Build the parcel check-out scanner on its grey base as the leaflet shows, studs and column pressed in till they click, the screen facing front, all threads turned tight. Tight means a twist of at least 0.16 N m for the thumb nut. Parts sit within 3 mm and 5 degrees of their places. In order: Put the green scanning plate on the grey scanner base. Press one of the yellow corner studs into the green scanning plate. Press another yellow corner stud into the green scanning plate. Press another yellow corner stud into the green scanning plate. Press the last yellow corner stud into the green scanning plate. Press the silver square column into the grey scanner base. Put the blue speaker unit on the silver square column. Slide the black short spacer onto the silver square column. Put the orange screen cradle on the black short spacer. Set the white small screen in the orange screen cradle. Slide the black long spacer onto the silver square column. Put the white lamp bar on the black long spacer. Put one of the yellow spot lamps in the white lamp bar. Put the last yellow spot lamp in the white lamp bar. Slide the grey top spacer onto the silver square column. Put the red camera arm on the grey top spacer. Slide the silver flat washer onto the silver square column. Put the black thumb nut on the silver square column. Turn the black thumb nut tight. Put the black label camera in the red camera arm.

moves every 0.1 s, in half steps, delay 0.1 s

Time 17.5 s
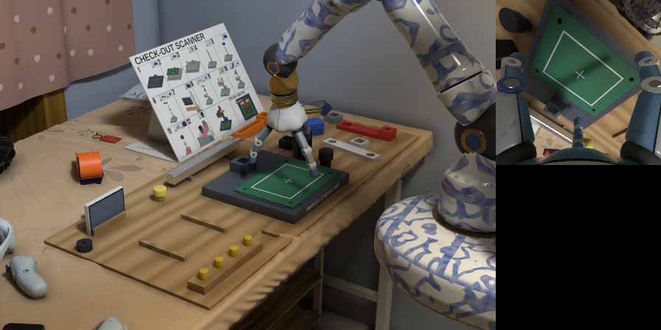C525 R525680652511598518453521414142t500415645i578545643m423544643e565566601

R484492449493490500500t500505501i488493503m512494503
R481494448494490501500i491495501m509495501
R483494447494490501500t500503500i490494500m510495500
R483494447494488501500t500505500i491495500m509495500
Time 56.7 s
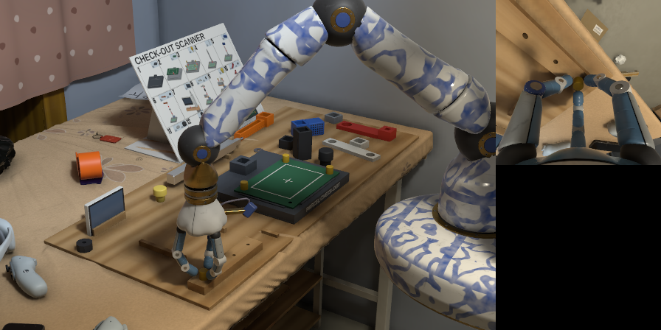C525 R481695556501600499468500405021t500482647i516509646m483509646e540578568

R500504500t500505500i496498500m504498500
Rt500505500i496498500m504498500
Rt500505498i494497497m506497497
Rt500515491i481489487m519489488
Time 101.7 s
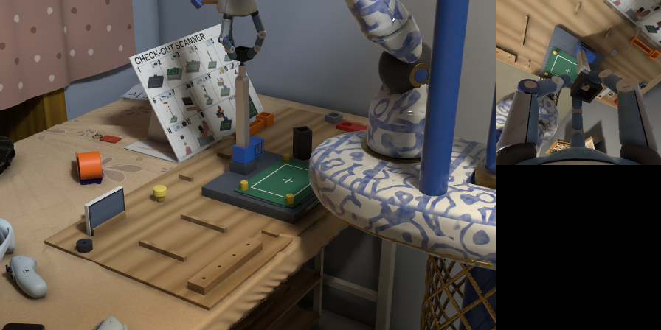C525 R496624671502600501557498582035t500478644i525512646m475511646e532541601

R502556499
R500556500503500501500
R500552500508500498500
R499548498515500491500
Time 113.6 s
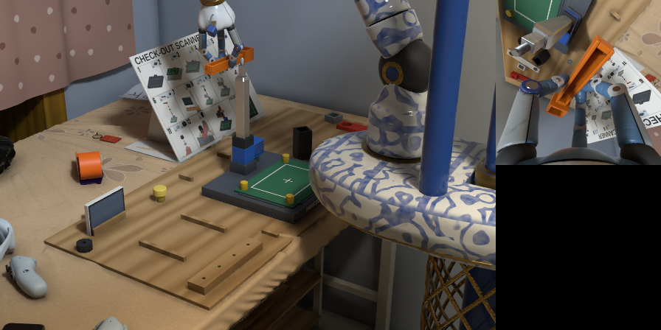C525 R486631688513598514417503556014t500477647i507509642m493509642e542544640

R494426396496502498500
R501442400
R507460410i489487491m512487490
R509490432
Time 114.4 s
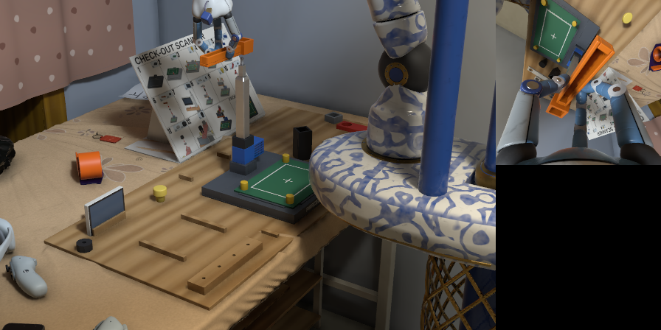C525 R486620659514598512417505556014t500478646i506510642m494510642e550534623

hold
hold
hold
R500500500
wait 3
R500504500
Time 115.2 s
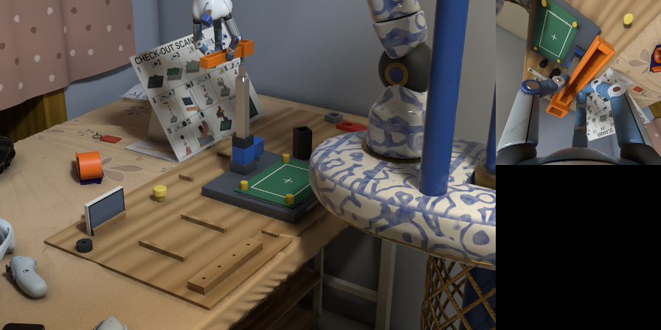C525 R486620659514598512417505556014t500477646i506510642m494510642e550535624

R500510500
R498524501497502499500
R498540501
R499554503
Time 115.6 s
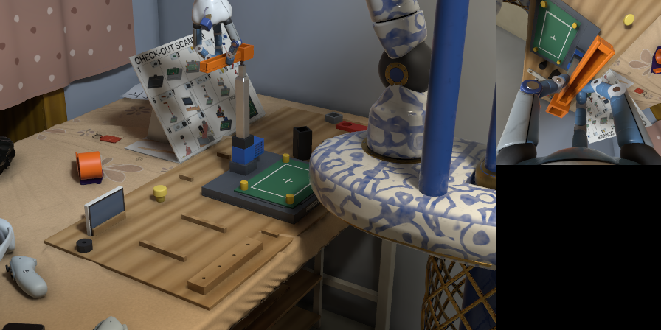C525 R486624659515598511418506557014t500477646i506510642m494510642e549535624

R500558500497500502500
R500560500493500504500
R501562502491500505500
R501566502492500507500
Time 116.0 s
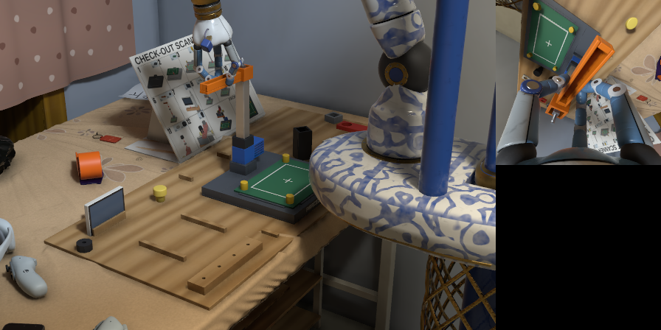C525 R486636659513599508418507557014t500477646i506510642m494510642e545537627

R500570500492500507500
R502574499492500507500
R501574502492500507500
R501574502493500504500e479526536
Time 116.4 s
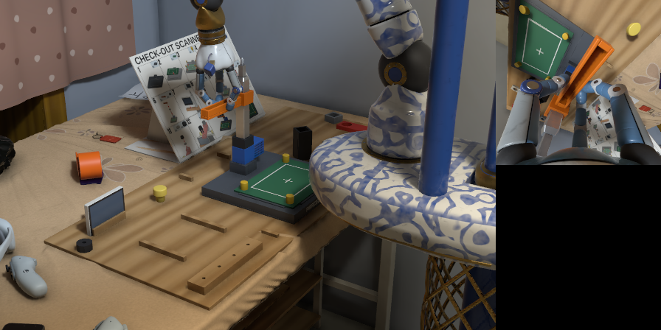C525 R486652659509600502418507557014t500478646i506510642m494510642e541541632

R500574500493500504500
R501568502494500506500
R502558499494500506500
R502540499
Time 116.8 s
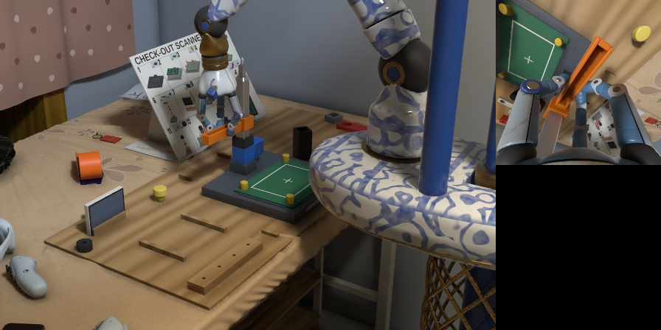C525 R486667659506600497418507556014t500478646i506510642m494510642e537547639

R500526500497500502500
R500514500
hold
R500502500499498503500
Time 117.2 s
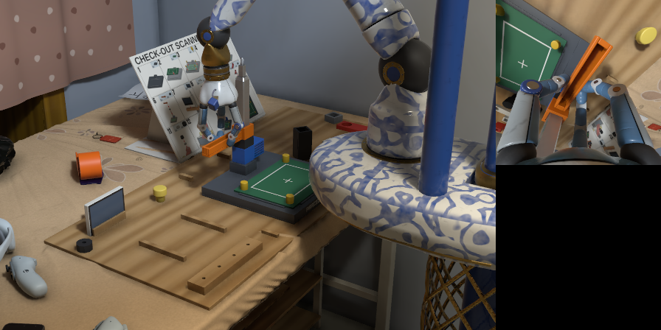C525 R486672659505600495418507556014t500478646i506510642m494510642e534550642

hold
hold
R500502500500500500500t500516493i492491494m509491494
Rt500506498i497497498m503497498
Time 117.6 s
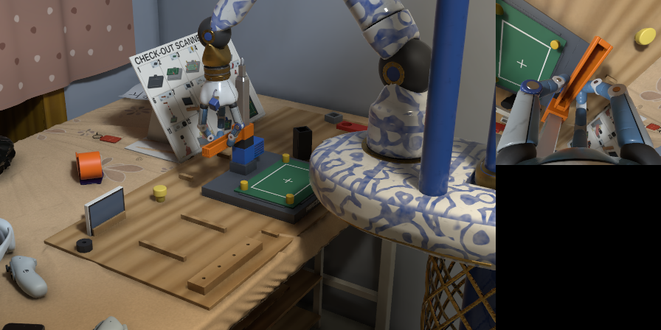C525 R486672659504600495417506556014t500478646i506510642m494510642e535550642

Rt500499500i501500500m499500500
Rt500499500i501500500m499500500
Rt500498500i502500500m498501500
Rt500498500i502501500m498501500
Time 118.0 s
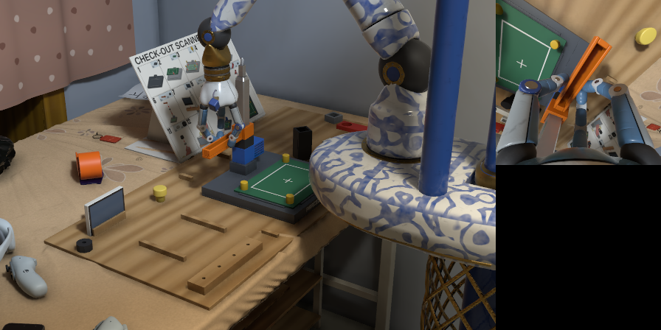C525 R486672659504600495417506556018t500475647i508511642m493511642e535550642

Rt500495499i508503501m492503501
Rt500494500i513504503m487504503
Rt500497500i513503503m487503503
Rt500501500i510501503m490501503
Rm494500502
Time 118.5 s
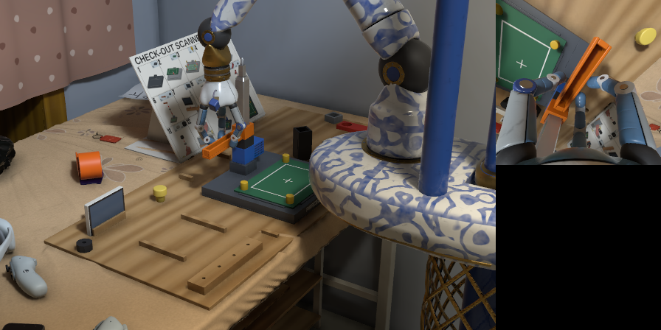C525 R486672659504600495417506556035t500469647i519514645m482514645e535550642

Rt500501500i503500501m496500501
hold
hold
R499496498i501500500
R498490497
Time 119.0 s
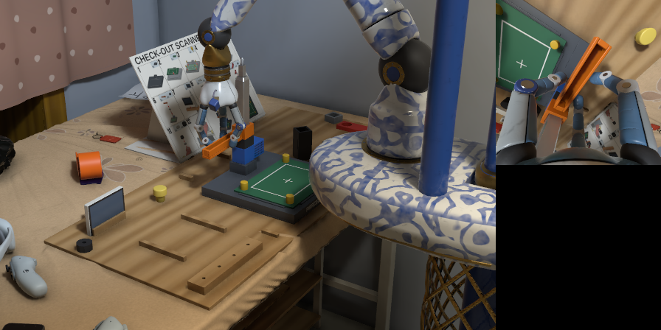C525 R486672659504600495417506556041t500471647i524514646m475514646e535550642

R495474491
R486460485t500503500i498499500m502499500
R469446472t500503499i497499499m503498499
R451442457501500502500t500509497i489494496m511493496
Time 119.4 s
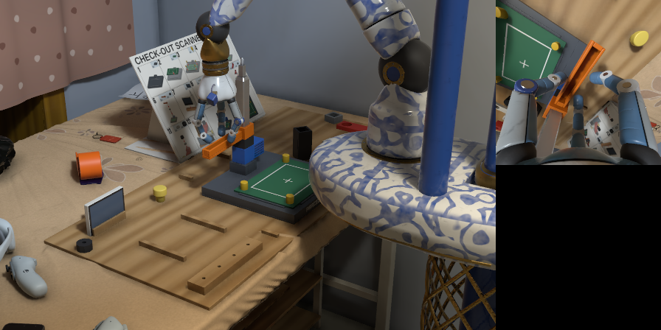C525 R484667657504600495417506556041t500472647i525514646m475514646e536548640

R430452444t500503500i497498500m503498500
R412470434501502502500t500506498i493496497m507496497
R402488428501502502500t500498502i503501502m497502502
R398502426502502503500t500503499i496498499m504498499
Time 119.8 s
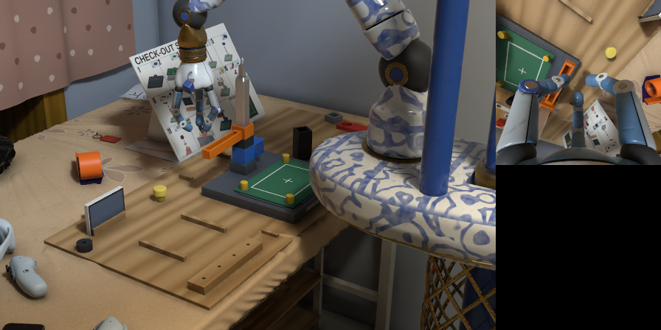C525 R470658646503600496417505556027t500478645i518511645m482510645e532547634

R396514427502502503500t500508497i490494496m510494496
R394522428502502503500t500498501i503502502m497502502
R395530429502502503500m494504503
R399538432503500505500
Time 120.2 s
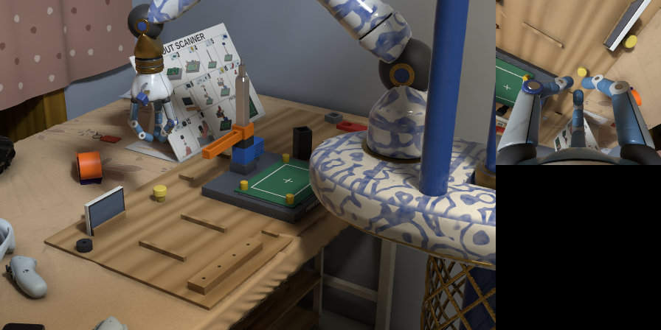C525 R448660632503600497418504557015t500483644i513507643m487507643e518558627

R407548437503500505500
R418554444
R439554459
R460550475
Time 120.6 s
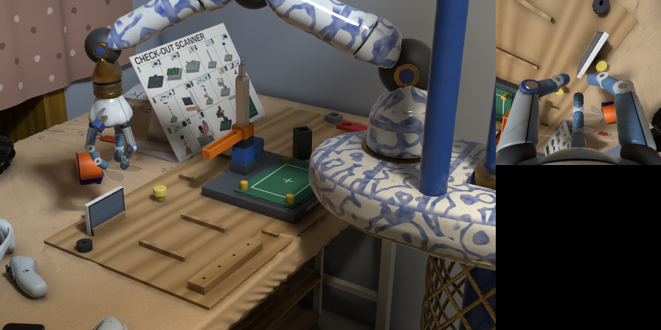C525 R429669619502600499419502558031t500476647i521512647m480512647e503576619

R481534491
R493520500
hold
hold
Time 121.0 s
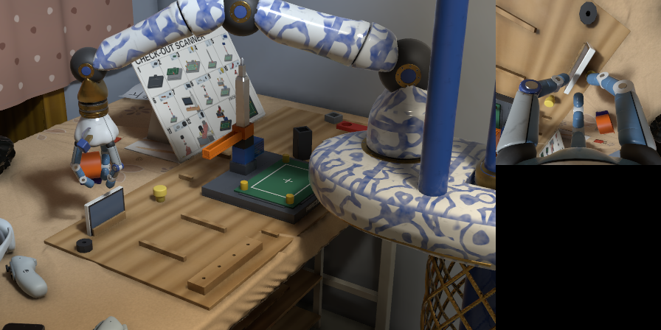C525 R423676615501600499419501558032t500476647i521512647m480512647e499586617

hold
hold
hold
R500504500
R500512500
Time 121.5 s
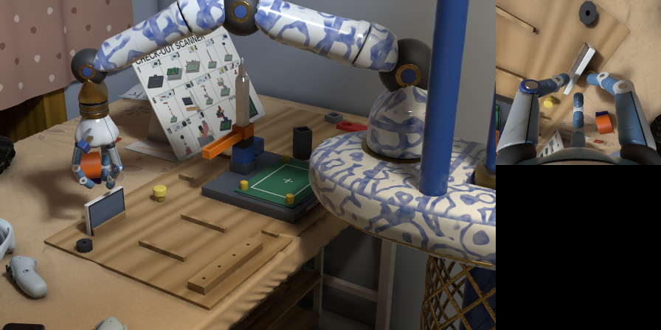C525 R423676616500600499419501558032t500476647i521512647m480512647e499586617

R500526500500498500500
R500536500
R500542500
R500538500t500503500i497498500m503498500
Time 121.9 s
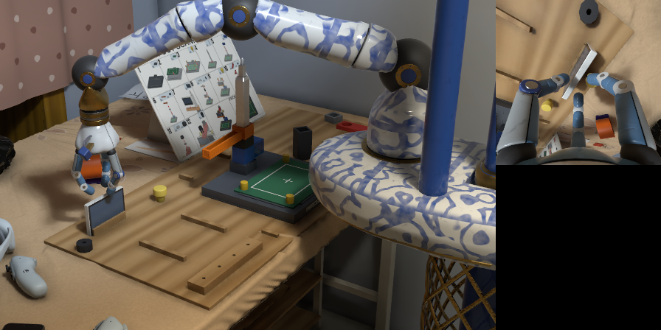C525 R423681616500600499418501557032t500476647i521512647m480512647e498589617

R500526500t500509500i492495500m508495500
R499514498t500506499i496498499m504498499
Rt500507497i491495496m509495496
R502502499t500514494i482490490m518490490
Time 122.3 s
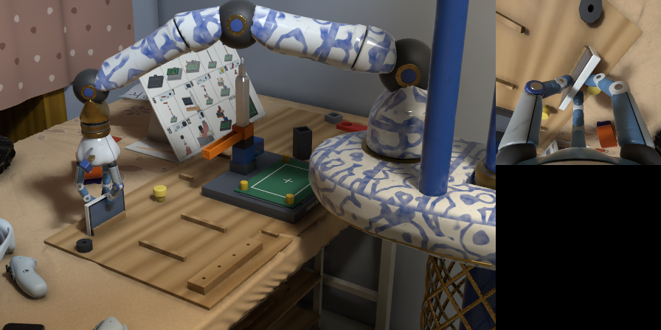C525 R423687615500600499418501557020t500482647i516509647m484509647e497593617

Rt500520489i475485483m525485483
Rt500520489i480486486m520486486
Rt500521488i486486489m514486489
Rm513486490
Rm512486490
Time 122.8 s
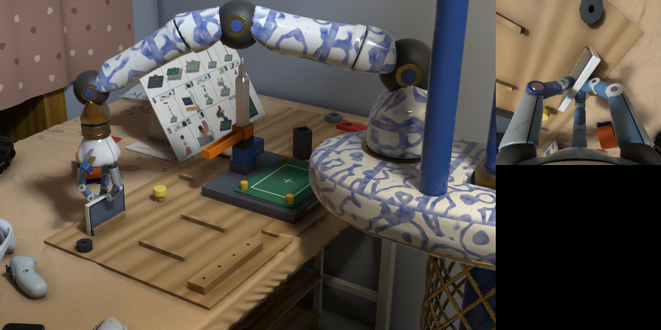C525 R423688615500600499418501557006t500485645i506507643m494507643e497593617

Ri487485489m512485489
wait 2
R500494500t500520489i488484489m511484490
R500486500
R505470504501500502500
R512452509t500521488i489484489m510484490
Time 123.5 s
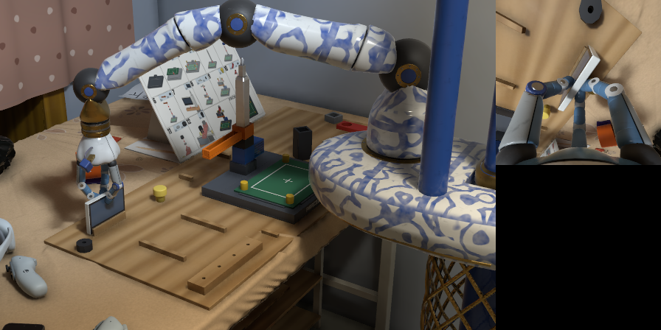C525 R423686615500600499418501557006t500484646i506506643m494506643e498592617

R530432524505500504500
R547420540508500505500
R568422555511500507500i490484490m509484490e561384524
R584430567514500508500
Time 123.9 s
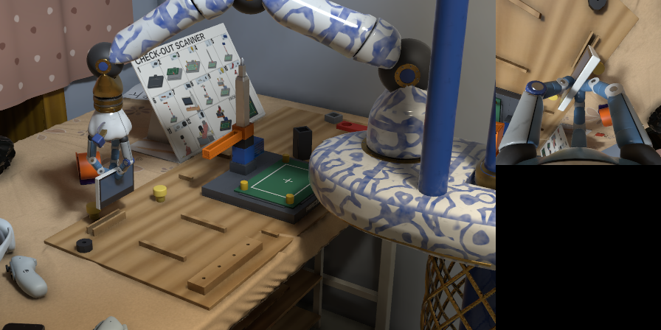C525 R430672621496600503418495557006t500484646i506506643m494506643e504576619

R594438572515500510500
R598444572515500510500t500522487i491483490m508483491
R603448572515500510500
R605450568515500510500i492483491m507483491
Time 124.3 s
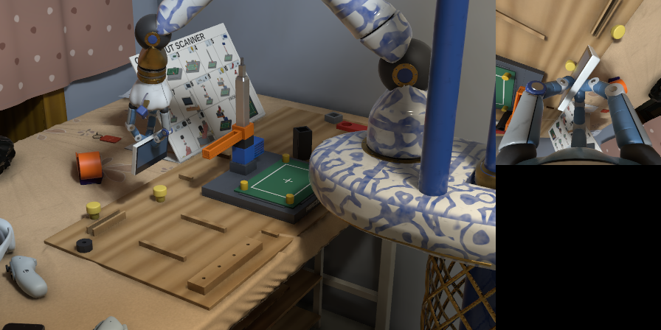C525 R450660636488598514419482555006t500484646i506506643m494506643e521553621

R608452564517500509500
R611456558516500507500
R611466546513500506500i493483491m506483491
R606478537510500506500
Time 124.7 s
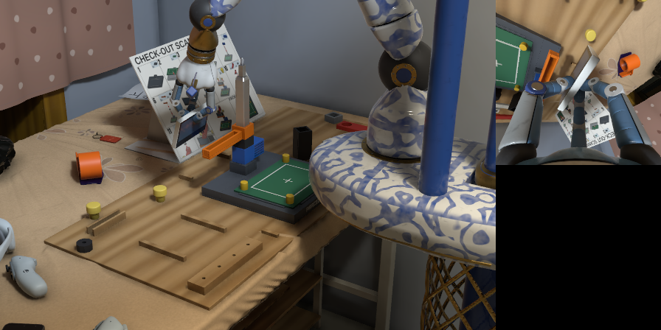C525 R473650648480595525420470552006t500483646i506505643m494506643e540538618

R582496521508500505500t500523486i494483491m505483492
R556512509
R530516503
R511512503
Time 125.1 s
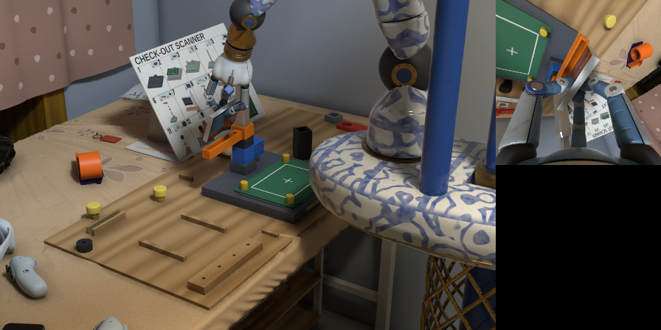C525 R488651652477593529421465551006t500483646i506505643m494505643e553532615

R503506501t500524486i495483492m504483493
R500502500502500499500
hold
hold
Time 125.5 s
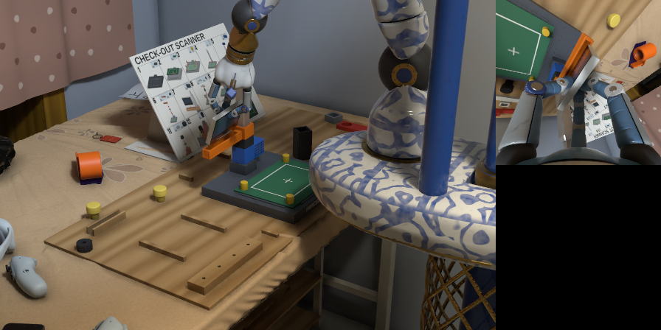C525 R489652652478593529421465551006t500483646i507505643m494505643e552532615

hold
R500502500502502499500
R499506498503502498500
R499508498503502498500
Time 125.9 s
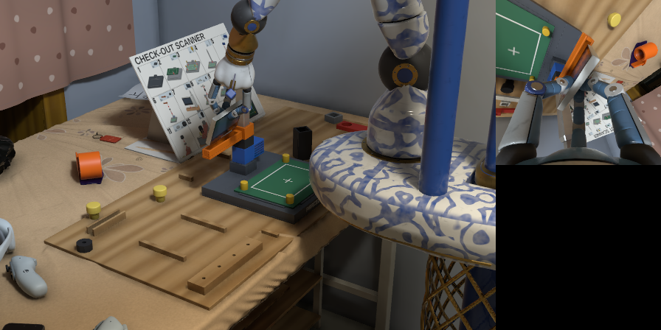C525 R489652652478593530421465551006t500483646i507505643m494505643e552532615

R499510498
R502508499
R502504496499500498500
R501500495
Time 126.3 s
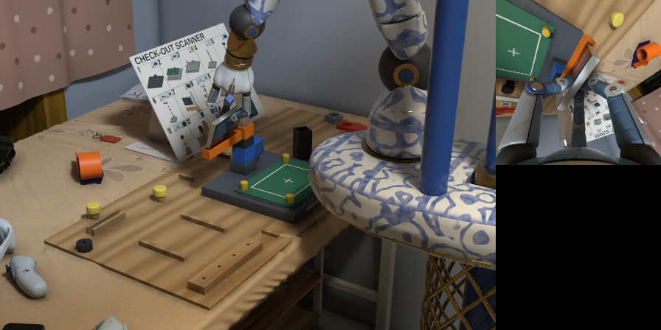C525 R489654652479593531421465551006t500483646i507505643m494505643e550533614

R501500495499500498500
R500500496497500495500t500525485
R497500502495502491500
R492500507491502489500
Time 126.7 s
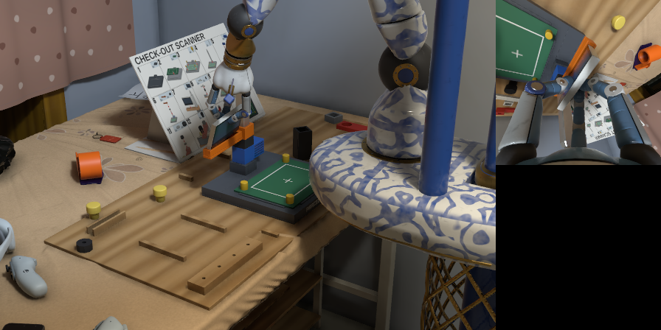C525 R489654651482594530420468552006t500483646i506505643m494505643e549533614

R490502506489502486500t500521489i483489486m517489486
R490500506489500486500
R491500505489500486500
R492500507489502486500
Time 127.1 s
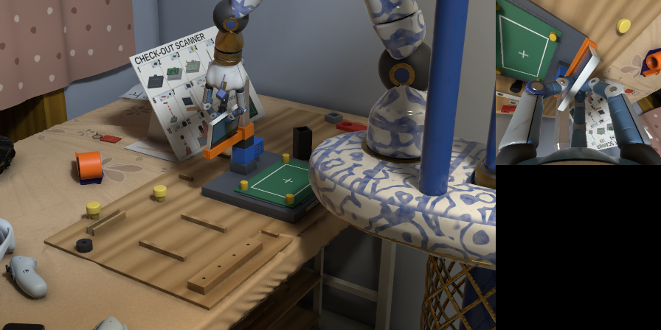C525 R487655652492597523419480554006t500484646i506506643m495506643e546535619

R491502508489502486500
R490502506490502487500
R492502507490500492500
R494504506491500493500
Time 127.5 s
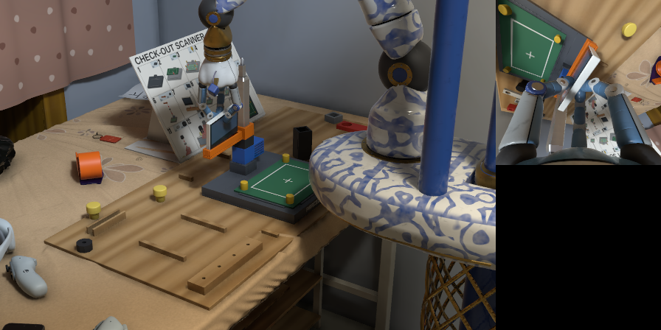C525 R485655653501599516418492557006t500484646i506506643m495507643e542538624

R493504509491500493500
R493506509491502493500
R495504508491500493500
R497504506492500495500
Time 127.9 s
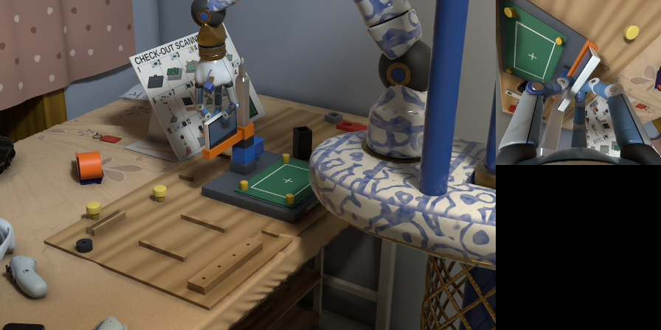C525 R484656655506599509418500557006t500484646i506506643m495507643e539541627

R498502504
hold
hold
R500500500
R501502502498500501500
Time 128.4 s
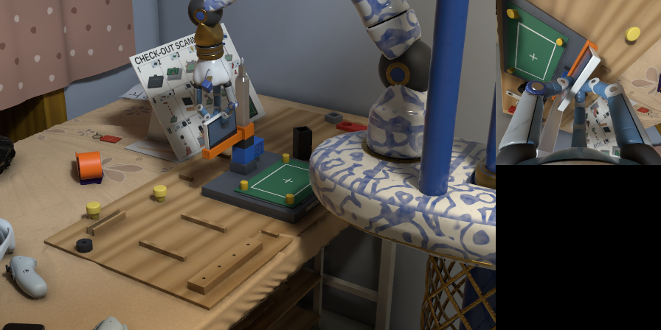C525 R484657655508600507418502557006t500484646i506506643m495507643e537542630

R502506503497500502500
R502508508495500503500
R501506506
R500504504498500501500
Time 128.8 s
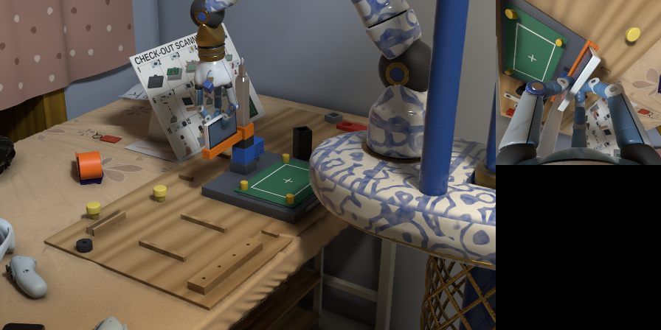C525 R484658656506600504418503557006t500484646i506506643m495506643e538542631

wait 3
Rt500510495i491493494m509493494
Rt500499500i499500500m501500500
Ri501500500m499500500
Rt500499500i501501500m499501500
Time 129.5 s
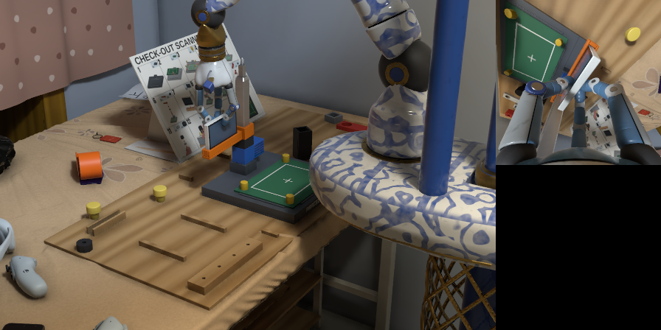C525 R484658656506600503418503557007t500483646i506507643m494507643e538543632

Rt500499499i502501499m498501499
Rt500498500i502501500
Rt500494500i509504501m491504501
Rt500494501i510504503m490504503
Rt500496501i509503503m490503503
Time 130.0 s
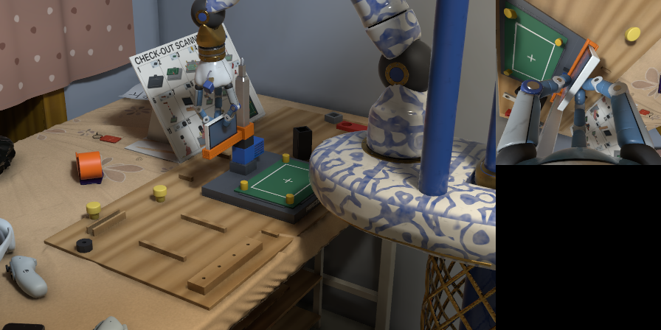C525 R484659656506600504418503557019t500477646i512510644m488510644e538543632

Rt500500501i506501502
Rt500501500m496501501
hold
Ri501501500
hold
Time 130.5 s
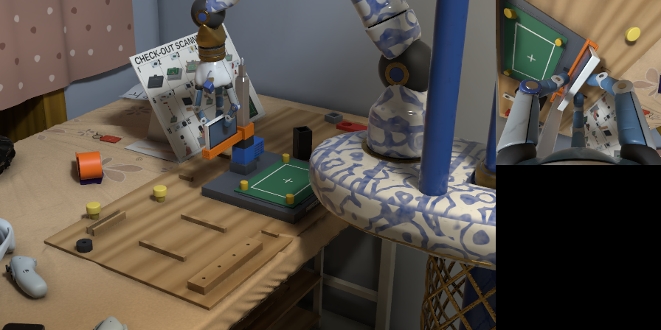C525 R484659656506600504418503557031t500476647i520512646m480512646e538543632

hold
R500496500i501500500
R500488500
R500468500
R500448500500502500500t500497500i503501500m497501500
R504420502500506500500t500491500i507504500m492504500
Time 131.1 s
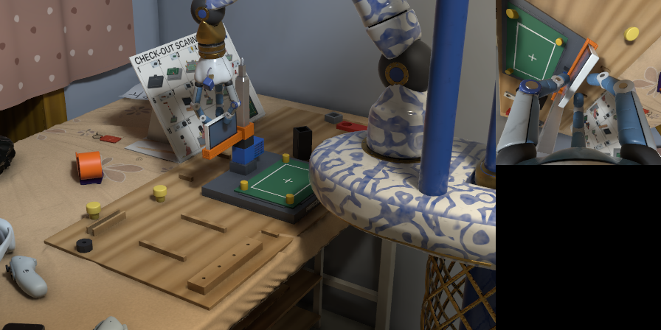C525 R484656656506600504418503557031t500476647i521512646m480512646e539542631

R504398507501510502500t500489500i509505500m490505500
R506382515499514503500
R513376525498516501500m496502500
R524388541498518501500t500499500
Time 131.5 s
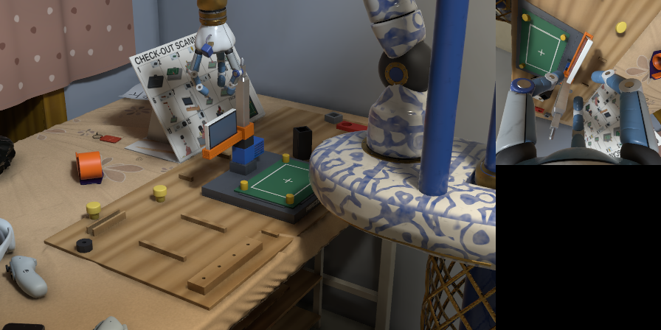C525 R485635658504600504422501562051t500466647i529516647m471517646e548536626

R537404559498520501500
R553444578498522501500
R565484590500522500500
R573526592501524502500
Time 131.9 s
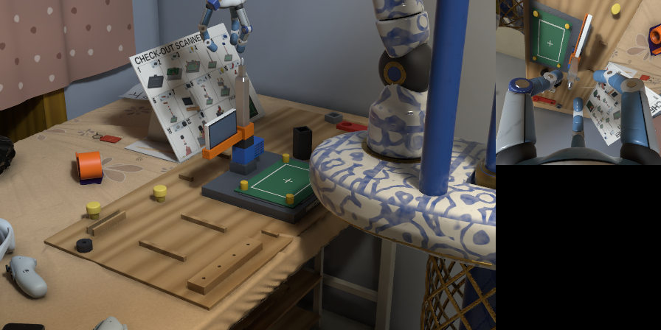C525 R492616669503600502431501572054t500465647i530517647m470517646e556533624

R577556587499524503500
R578576577498522501500
R577586568500522500500
R574594558501522502500
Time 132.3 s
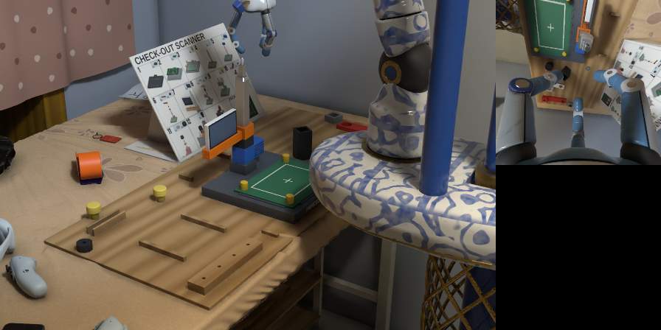C525 R508626687502600500444501583054t500465647i530517647m470517646e558534630

R575600553501520502500
R574604547501518502500
R568606541499518503500
R562610533501516502500e499534566
